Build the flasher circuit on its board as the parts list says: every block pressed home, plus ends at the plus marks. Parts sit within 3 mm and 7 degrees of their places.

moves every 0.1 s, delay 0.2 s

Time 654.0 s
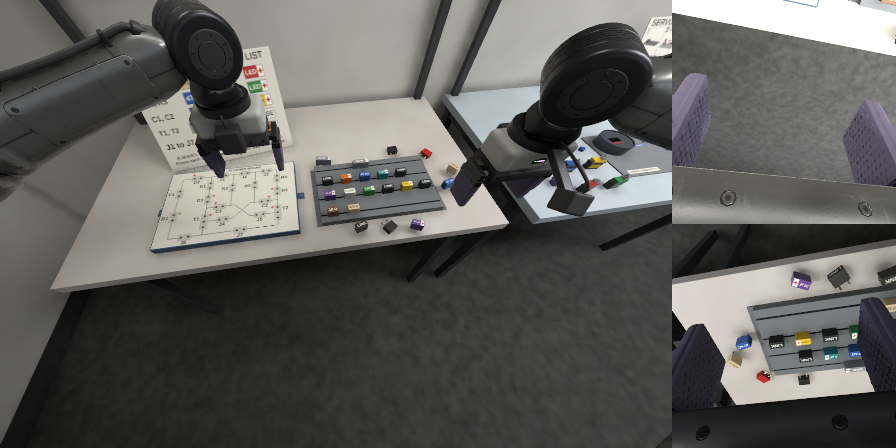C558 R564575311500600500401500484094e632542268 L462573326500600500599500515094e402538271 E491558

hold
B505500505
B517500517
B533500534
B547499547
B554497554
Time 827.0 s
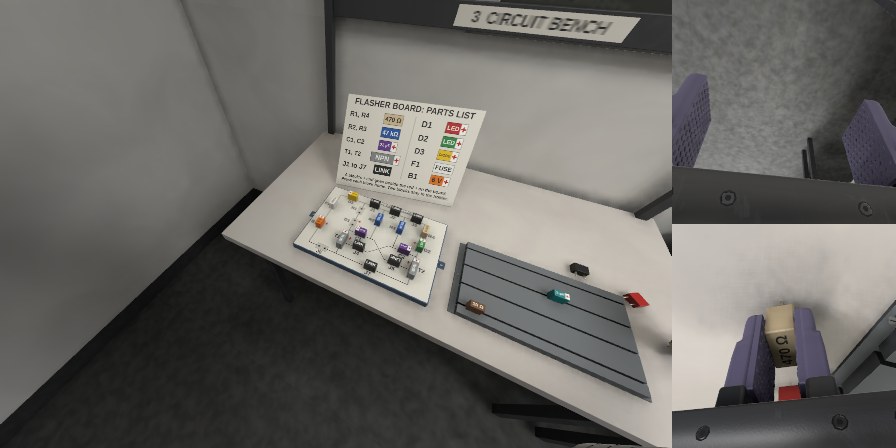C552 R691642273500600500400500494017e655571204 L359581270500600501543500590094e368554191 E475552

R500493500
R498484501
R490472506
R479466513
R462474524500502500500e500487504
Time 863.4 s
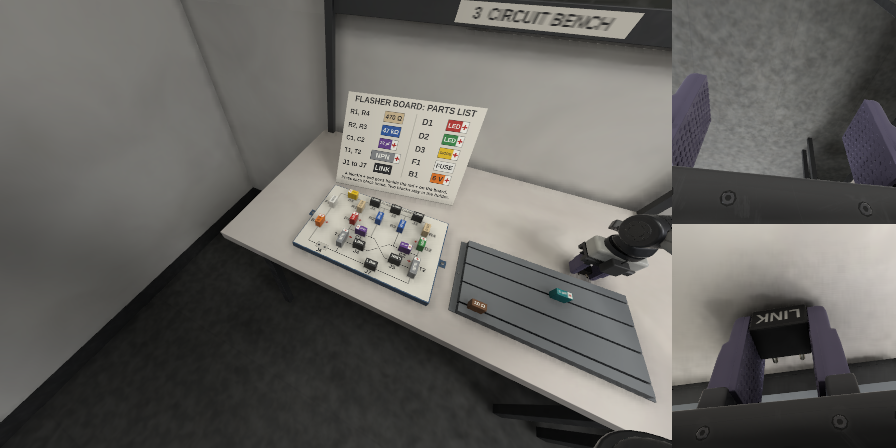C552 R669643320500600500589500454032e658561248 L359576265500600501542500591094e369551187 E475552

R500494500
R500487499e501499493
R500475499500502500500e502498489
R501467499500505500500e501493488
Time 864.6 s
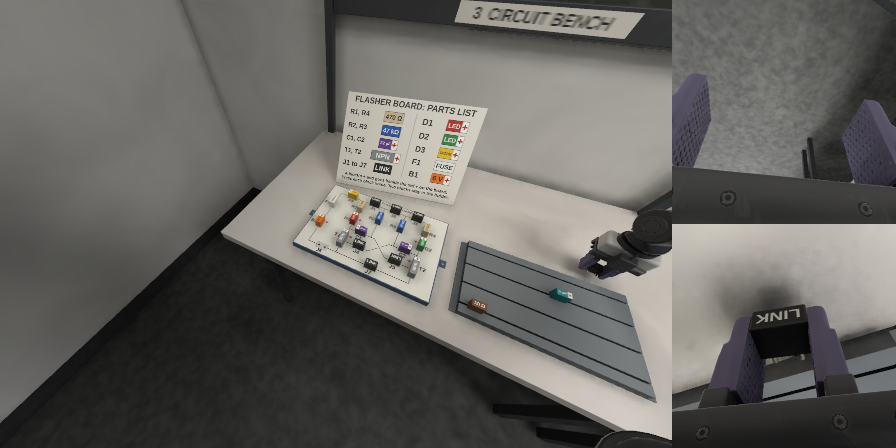C552 R671640320500600500575500434032e658561246 L359576265500600501542500591094e369551187 E475552

R500500500
hold
hold
R500502500
R500505500
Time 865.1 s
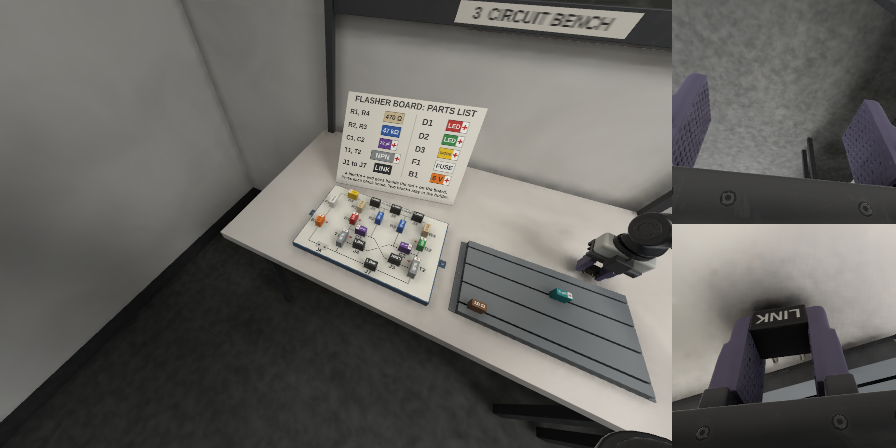C552 R671641320500600500575500434032e658561247 L359576265500600501542500591094e369551187 E475552

R499506500
R499505500
hold
hold
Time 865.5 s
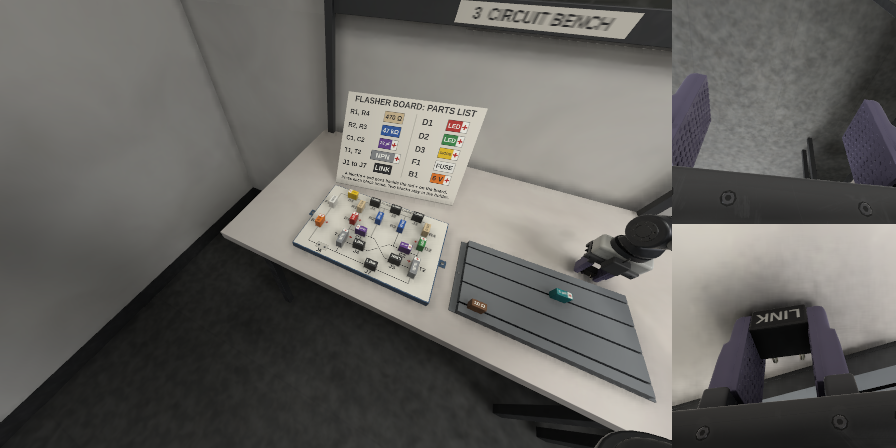C552 R671643320500600500575500434032e658562247 L359576265500600501542500591094e369551187 E475552

R500500501500500500510
hold
R500500500
hold
hold
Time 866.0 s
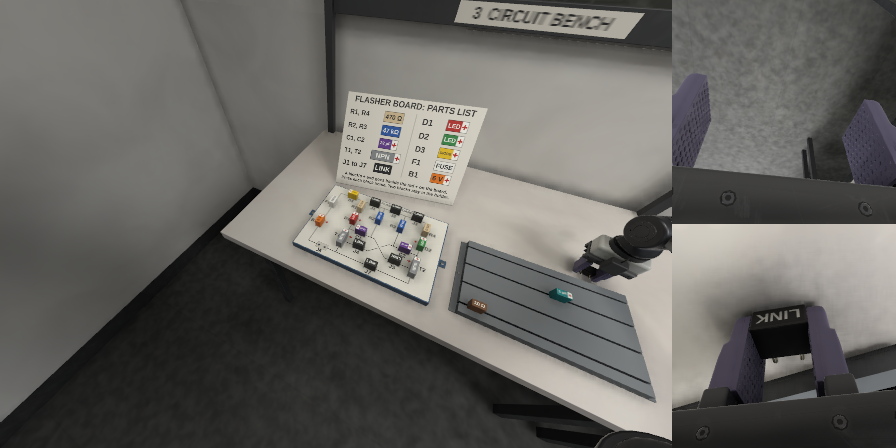C552 R671643320500600500575500434032e658562248 L359576265500600501542500591094e369551187 E475552

hold
hold
R500495500
R500488500
R500476500
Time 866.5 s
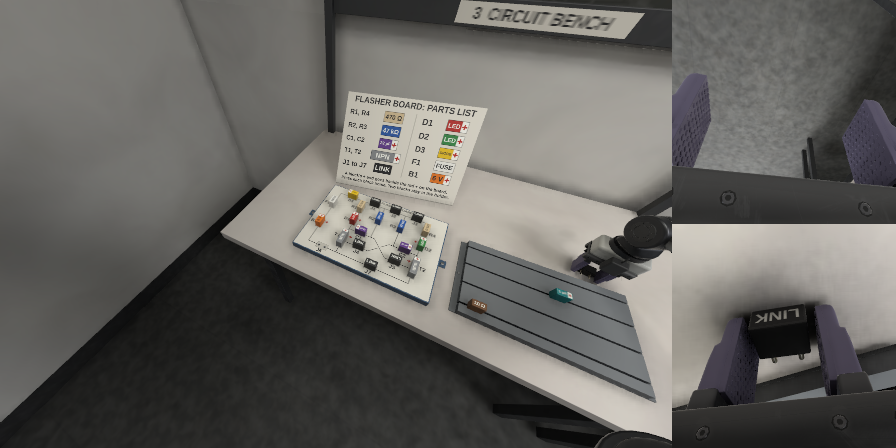C552 R671643320500600500575500434042e658561247 L359576265500600501542500591094e369551187 E475552

R501465500500500500513
R501469500
R500483500
R500499500
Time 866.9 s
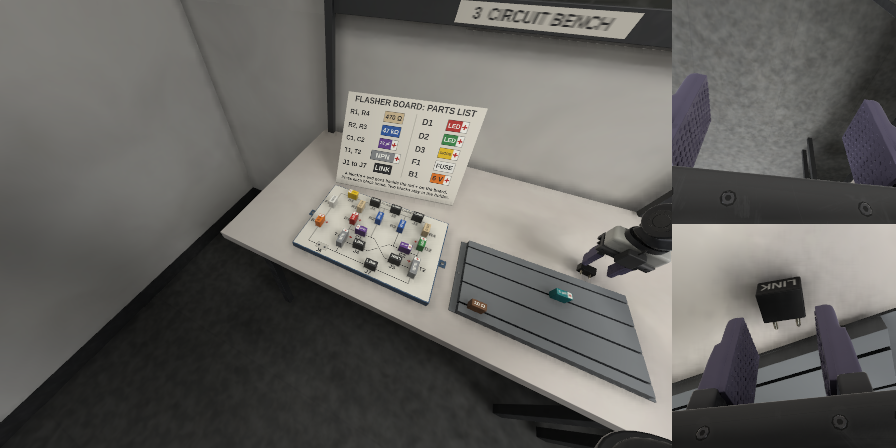C552 R672631320500600500575500434047e658558243 L359576265500600501542499591094e369551187 E475552

R500509500
R500510500
hold
R500501500
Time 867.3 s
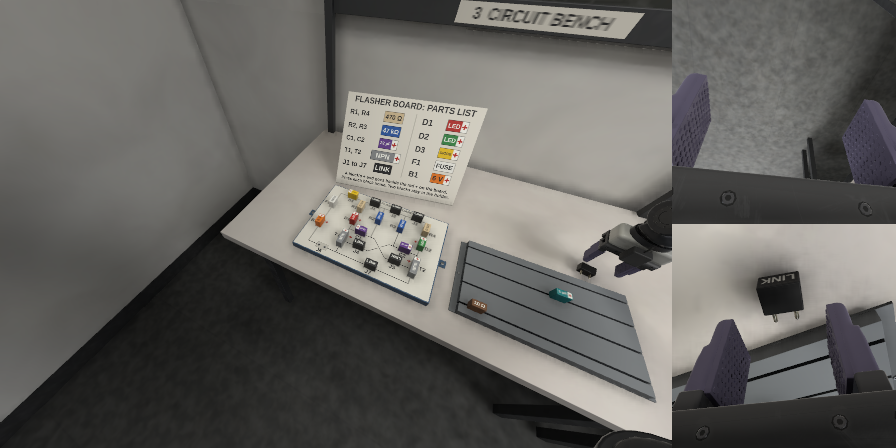C552 R672632320500600500575500434055e658559244 L359576265500600501542500591094e369551187 E475552

hold
R500501500500500500492
R500504500
R500510500
R499517500
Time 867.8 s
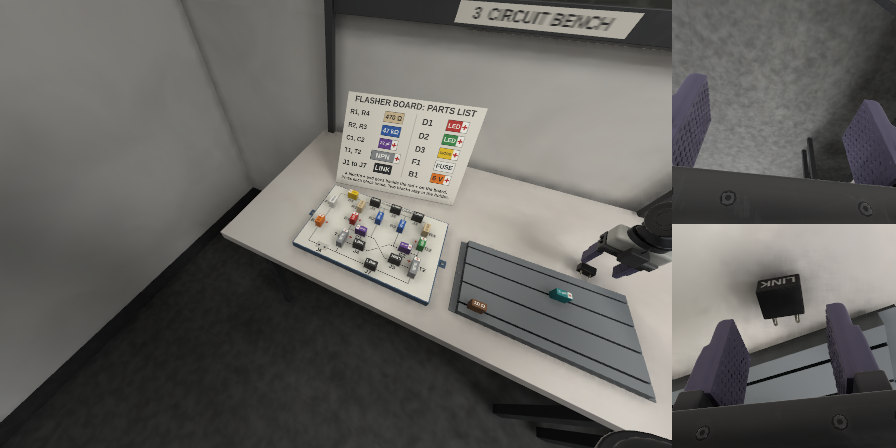C552 R672633320500600500575500434049e658559244 L359576265500600501542500591094e369551187 E475552

R499522500500501500500
R500520500
R500516500
R501509500
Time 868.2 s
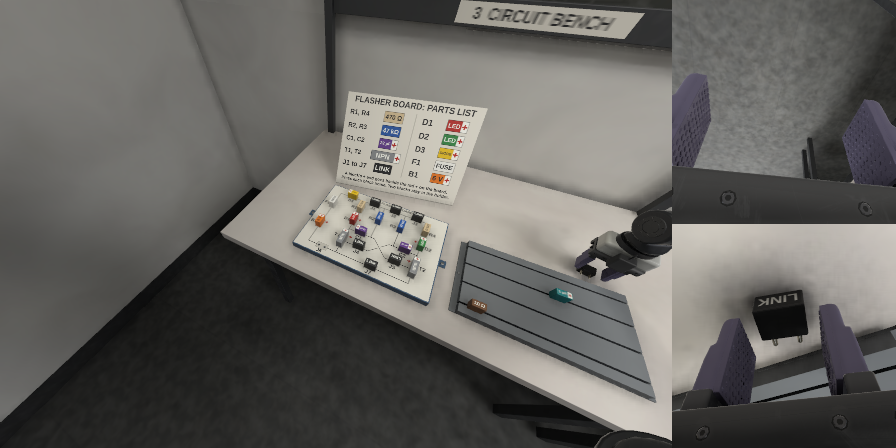C552 R671641320500600500575500433047e658561247 L359576265500600501542500591094e369551187 E475552

R500504500500500500460
R500500500500500500460
R499500500500500500460
R500500500500500500460
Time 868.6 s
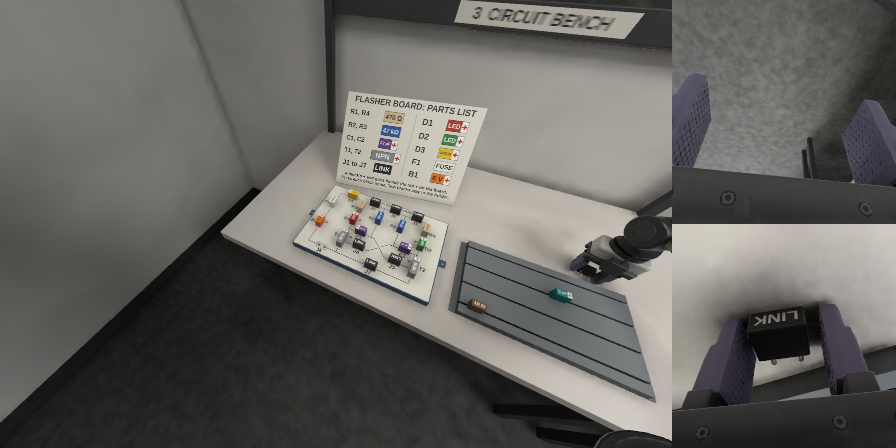C552 R671644320500600500574500433042e658561248 L359576265500600501542500591094e369551187 E475552

R500500500500500500467
hold
hold
R500495500
R500489499
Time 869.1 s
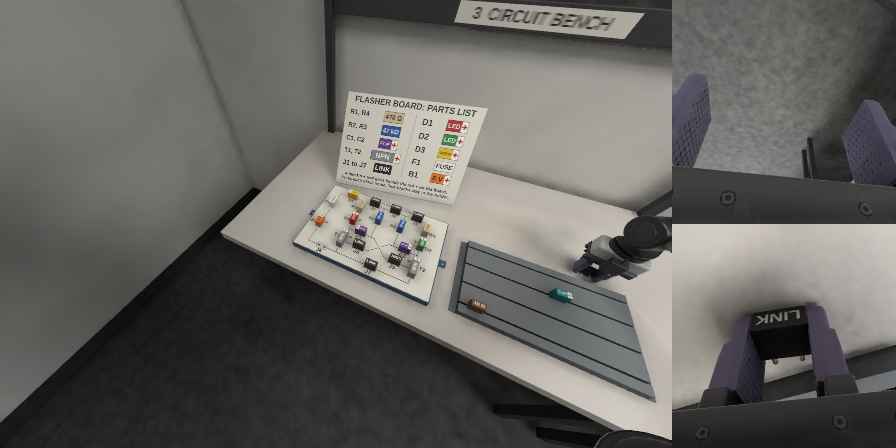C552 R671644320500600500574500433032e658561248 L359576265500600501542500591094e369551187 E475552

R500479499
R501470500e501495488
R501471500e501496489
R500482501500499500500
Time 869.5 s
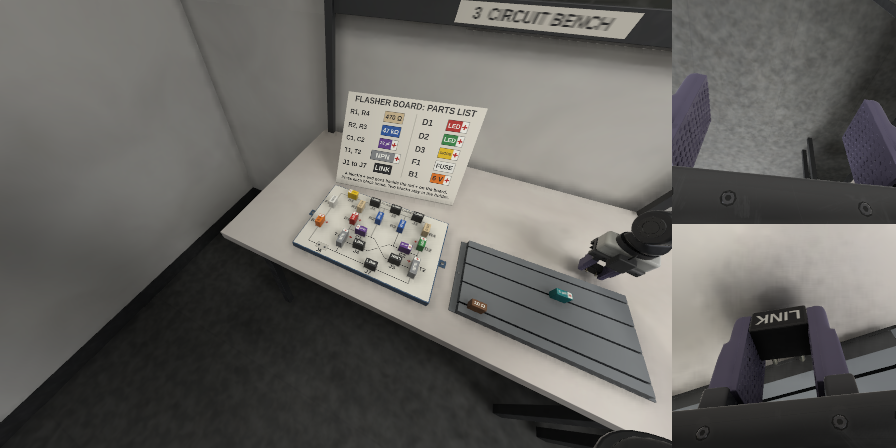C552 R671636320500600500574500433032e658559245 L359576265500600501542500591094e369551187 E475552

R500505501
R500525500
R500529499
R500520499
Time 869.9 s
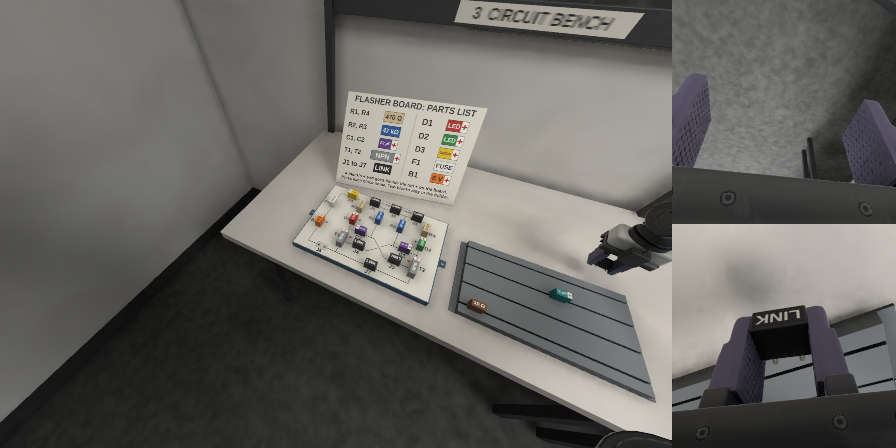C552 R672636320500600500575500434032e658560245 L359576265500600501542499591094e369551187 E475552

R500510500
hold
hold
hold
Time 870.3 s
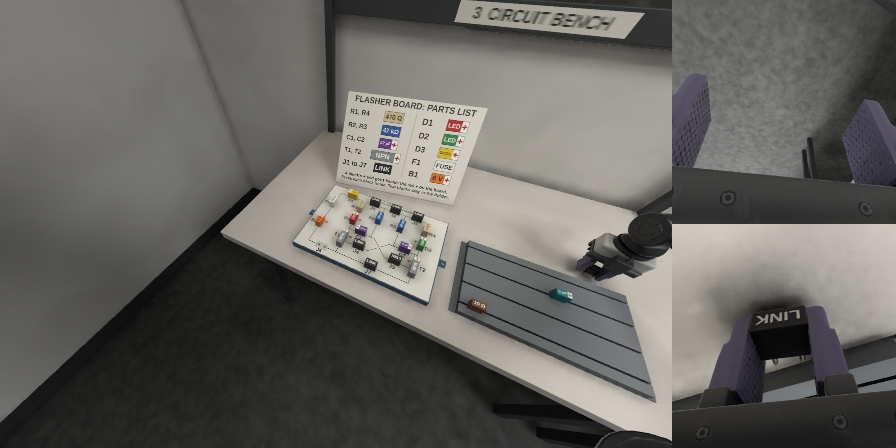C552 R671641320500600500575500434032e658561246 L359576265500600501542500591094e369551187 E475552

R500501500
R500503500
R500505501
R500505501
R500504500
R500503500
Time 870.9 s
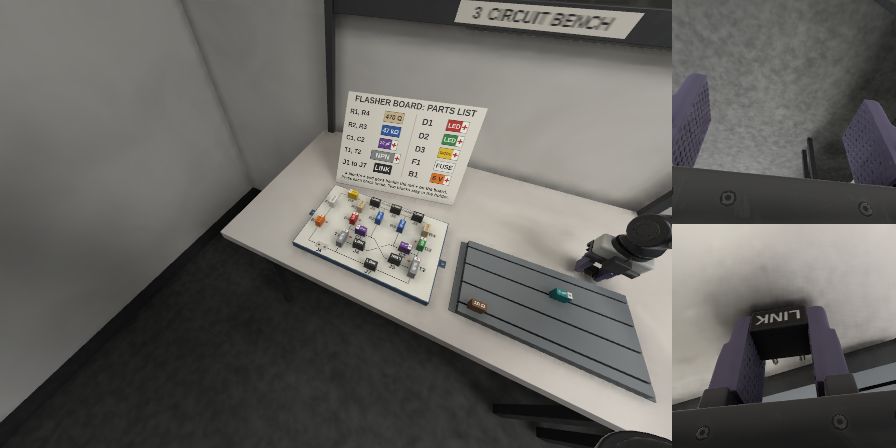C552 R672643320500600500575500434032e658562247 L359576265500600501542500591094e369551187 E475552

hold
hold
R499500500499500500510
hold
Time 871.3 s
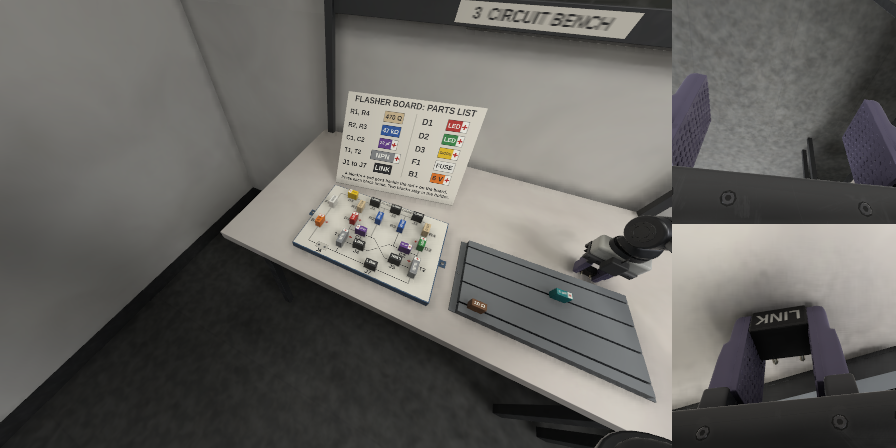C552 R672644320500600500575500434032e658562247 L359576265500600501542500591094e369551187 E475552

hold
hold
hold
hold
